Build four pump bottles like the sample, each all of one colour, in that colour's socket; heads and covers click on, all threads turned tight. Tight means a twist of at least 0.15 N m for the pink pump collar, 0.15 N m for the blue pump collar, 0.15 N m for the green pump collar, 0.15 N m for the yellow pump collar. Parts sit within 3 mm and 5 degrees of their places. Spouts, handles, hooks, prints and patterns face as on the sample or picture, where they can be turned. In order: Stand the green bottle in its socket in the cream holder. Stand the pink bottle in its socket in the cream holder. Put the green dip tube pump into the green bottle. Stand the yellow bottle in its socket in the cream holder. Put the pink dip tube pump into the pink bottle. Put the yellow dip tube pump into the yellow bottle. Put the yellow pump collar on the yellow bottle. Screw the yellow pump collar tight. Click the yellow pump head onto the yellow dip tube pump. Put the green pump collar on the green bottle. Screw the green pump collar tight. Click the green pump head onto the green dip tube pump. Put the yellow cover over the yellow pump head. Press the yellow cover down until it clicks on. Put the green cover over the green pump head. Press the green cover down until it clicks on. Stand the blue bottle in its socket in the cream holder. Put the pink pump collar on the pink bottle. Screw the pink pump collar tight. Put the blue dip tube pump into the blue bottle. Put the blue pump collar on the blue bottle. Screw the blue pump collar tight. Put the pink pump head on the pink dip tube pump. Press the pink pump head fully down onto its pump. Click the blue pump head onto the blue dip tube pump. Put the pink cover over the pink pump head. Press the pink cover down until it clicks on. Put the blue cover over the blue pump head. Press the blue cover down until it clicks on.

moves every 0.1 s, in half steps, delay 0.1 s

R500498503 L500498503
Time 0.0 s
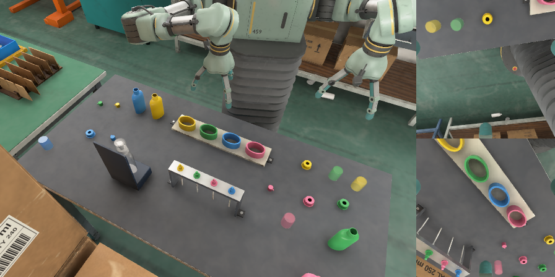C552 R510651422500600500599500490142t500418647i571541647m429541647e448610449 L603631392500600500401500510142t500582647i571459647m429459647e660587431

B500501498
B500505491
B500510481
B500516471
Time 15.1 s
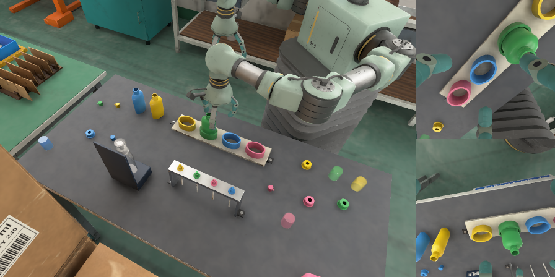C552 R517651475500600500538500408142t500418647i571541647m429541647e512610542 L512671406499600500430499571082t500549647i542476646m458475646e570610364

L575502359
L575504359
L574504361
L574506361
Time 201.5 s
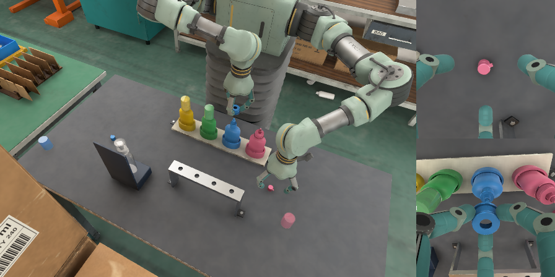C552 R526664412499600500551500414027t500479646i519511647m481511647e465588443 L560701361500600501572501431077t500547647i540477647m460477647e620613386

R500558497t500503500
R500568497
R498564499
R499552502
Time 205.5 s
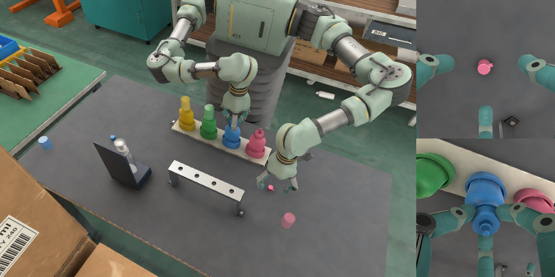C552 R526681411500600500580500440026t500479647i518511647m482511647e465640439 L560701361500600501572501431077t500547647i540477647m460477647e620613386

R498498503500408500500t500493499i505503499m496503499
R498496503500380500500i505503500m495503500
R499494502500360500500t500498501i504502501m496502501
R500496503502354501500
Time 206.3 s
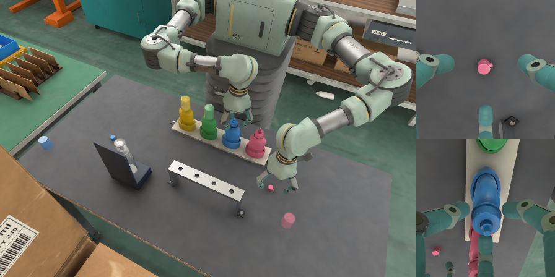C552 R526681411500600500570500571040t500472647i525515646m476514646e462625438 L560701361500600501572501431077t500547647i540477647m460477647e620613386

R498498503500350500500
R499498504500350500500e503464500
R499496504501350498500
R500496503501350498500
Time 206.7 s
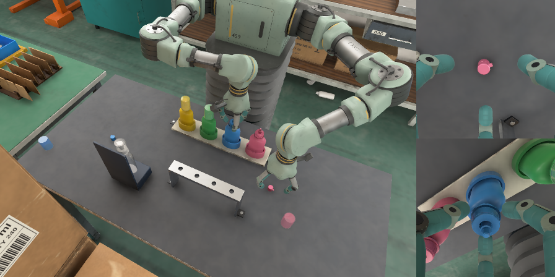C552 R526681411499600500477499597040t500472647i525514647m476514646e462616438 L560701361500600501572501431077t500547647i540477647m460477647e620613386

R499496502500352500500
R499498502500352500500
R499498504500350500500
R499496504501350498500
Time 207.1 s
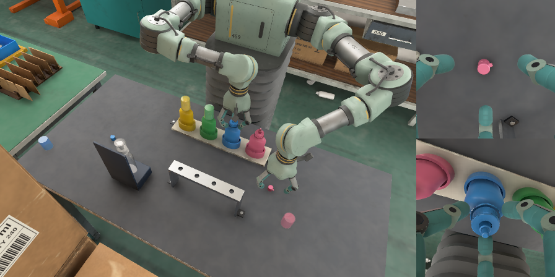C552 R526681411499600500415499553040t500472647i525514647m476514646e463610438 L560701361500600501572501431077t500547647i540477647m460477647e620613386

R499498504501350498500e507478500
R498498503501350498500
R498498503500350500500
R499496502500350500500
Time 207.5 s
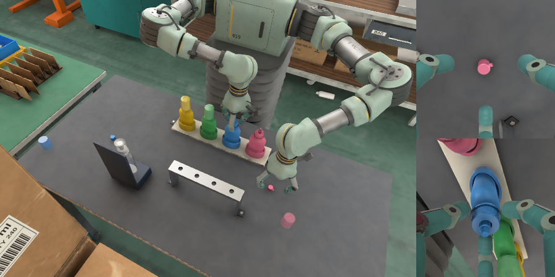C552 R526681411500600500406500466040t500472647i525514647m476514646e464605439 L560701361500600501572501431077t500547647i540477647m460477647e620613386

R500498503500350500500
R500498503500350500500
R499498504501350498500
R498496503501354498500
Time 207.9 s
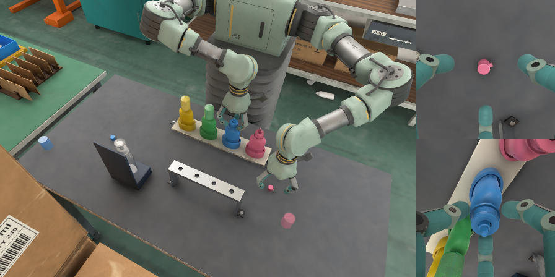C552 R526681411499600500468500405040t500472647i525514647m476514646e466600439 L560701361500600501572501431077t500547647i540477647m460477647e620613386

R498496503500372500500
R498498503500396500500
R500498503500434500500
hold
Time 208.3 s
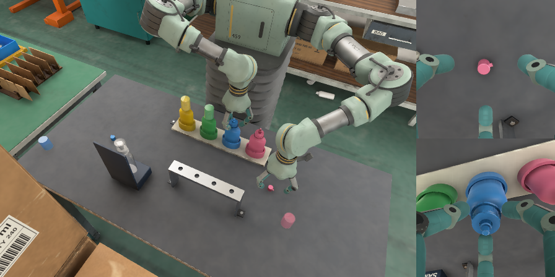C552 R526681411500600500539500408040t500472647i525514647m476514646e467597439 L560701361500600501572501431077t500547647i540477647m460477647e620613386

hold
hold
hold
R498498503500494500500t500506500i496497500m504498500
R498498503500488500500
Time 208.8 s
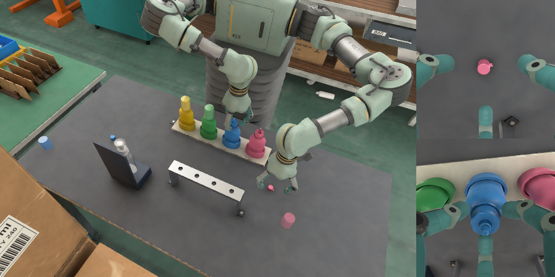C552 R526681411500600500547500411040t500472647i525514647m476514646e467597439 L560701361500600501572501431077t500547647i540477647m460477647e620613386

R498498503500486500500t500506500i496497500m504498500
Rt500506500i496498500m504498500
R500498503500512500500t500506500i496498500m504498500
R500498503500538500500t500501499i498499500m504498500e497514498
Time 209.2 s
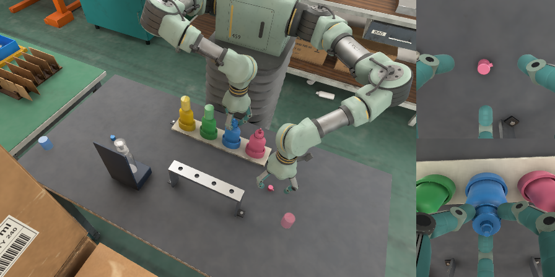C552 R526681411500600501552501415029t500479647i520511647m480511646e467597439 L560701361500600501572501431077t500547647i540477647m460477647e620613386

R500498503500580500500t500505497i494496497m505497497
R498498503499616502500t500510495i488493494m511493494
R498498503497640500500t500514494i482491491m515490492
R498498503497648500500
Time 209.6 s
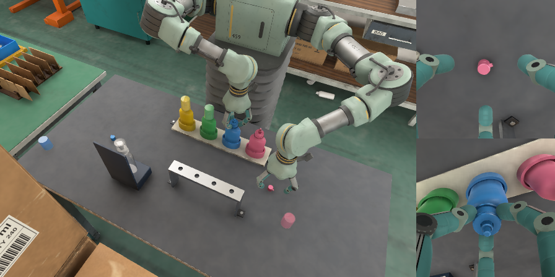C552 R526681411500600501516501401025t500481646i519510646m482511646e466599439 L560701361500600501572501431077t500547647i540477647m460477647e620613386

R499498504498650499500
R500498503500650500500e491534496
R500498503500650500500m514490492
R500498503500650500500
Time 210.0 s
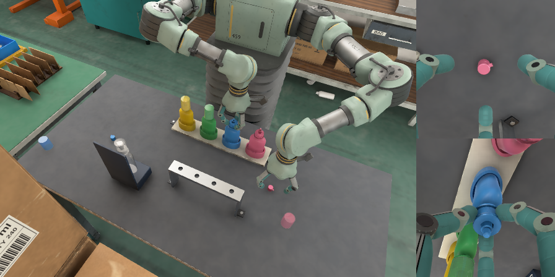C552 R526681411500600500434500425024t500481646i519510646m482511646e465602439 L560701361500600501572501431077t500547647i540477647m460477647e620613386

R498498503499650502500
R498498503499650502500
R499498504499650502500
R499498504498650499500
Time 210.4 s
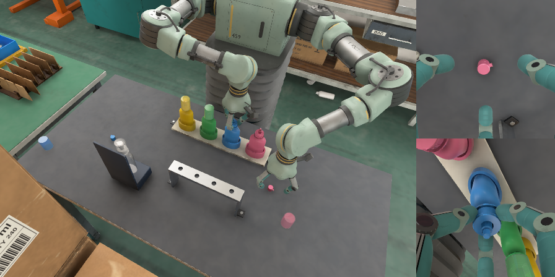C552 R526682411499600501400499505024t500481646i518510646m482511646e463607438 L560701361500600501572501431077t500547647i540477647m460477647e620613386

R499498504498650499500
R498498503500650500500e497542498
R500498503499650502500
R500498503499650502500
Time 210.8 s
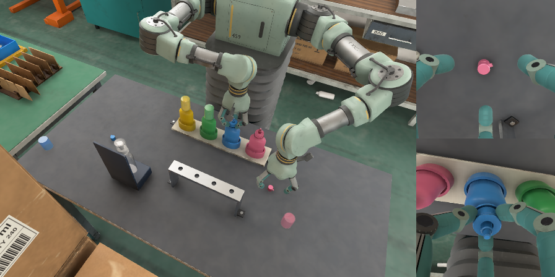C552 R526682411500600500441500581024t500481646i518510646m482511646e462613438 L560701361500600501572501431077t500547647i540477647m460477647e620613386

R500498503499650502500
R499498504500650500500
R498498503500650500500e496550502
R498498503500650500500
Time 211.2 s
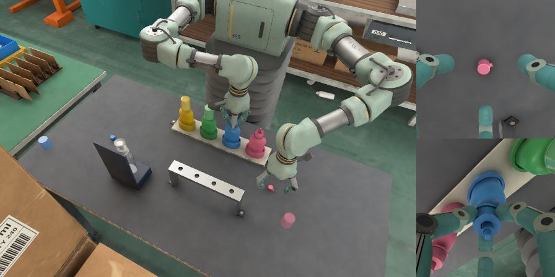C552 R526682411499600500527500596024t500481646i518510646m482510646e462619438 L560701361500600501572501431077t500547647i540477647m460477647e620613386

R499498504500650500500
R500498503500650500500
R500498503499650502500
R500498503499646502500
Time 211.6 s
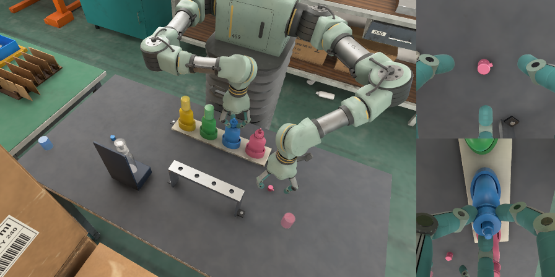C552 R526682411500600500592500539024t500481646i518510646m482510646e462628439 L560701361500600501572501431077t500547647i540477647m460477647e620613386

R499498504499630502500
R499498504500604500500
R499498504500566500500
hold
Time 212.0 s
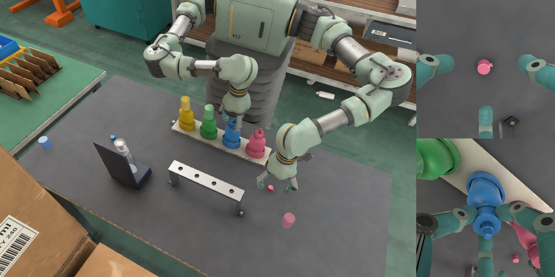C552 R526682411499600500592501462024t500481646i518510646m482510646e463634439 L560701361500600501572501431077t500547647i540477647m460477647e620613386

hold
hold
hold
R499498502498476499500t500506497i492495496m508495496
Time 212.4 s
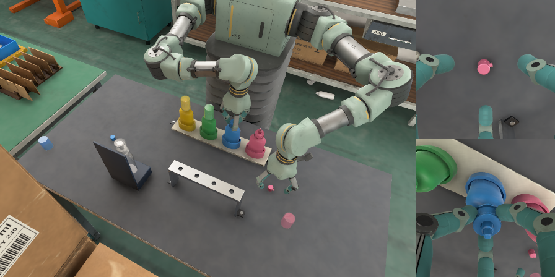C552 R526682411499600501586501449024t500481646i518510646m482510646e463636439 L560701361500600501572501431077t500547647i540477647m460477647e620613386

R499496502498450499500t500499500i499500500m501500500
R498496503500410500500t500499500i501501500m499501500e493478500
R498496503500380500500t500498500i502501500m498501500
R500498503500360500500t500497500i503501500m497502500
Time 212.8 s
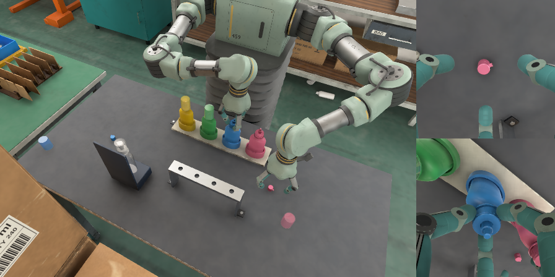C552 R526682411500600500596500473028t500479647i519512647m480511646e463633439 L560701361500600501572501431077t500547647i540477647m460477647e620613386

R500498503500352500500t500493500i506502500m495503500
R500498503500350500500i504502500m496503500
R498496503500350500500
R498496503500350500500
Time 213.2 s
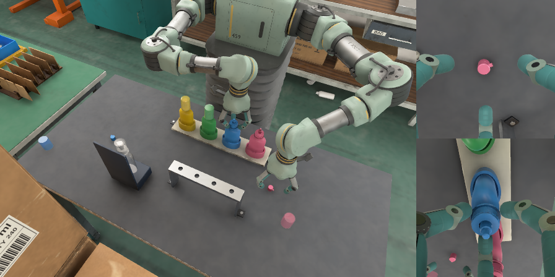C552 R526682411499600500584501555039t500473647i524514647m476514646e462626438 L560701361500600501572501431077t500547647i540477647m460477647e620613386

R498496503501350498500e504462498
R500498503500350500500
R500498503500350500500
R500498503500350500500
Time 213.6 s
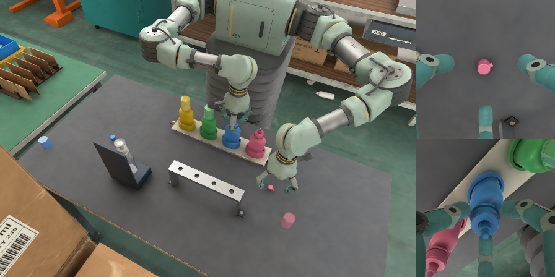C552 R526682411500600500498500600041t500472647i525514647m475515646e462616438 L560701361500600501572501431077t500547647i540477647m460477647e619613386

R499498504500350500500
R498496503500352500500
R498496503500352500500e507474500
R498496503500350500500
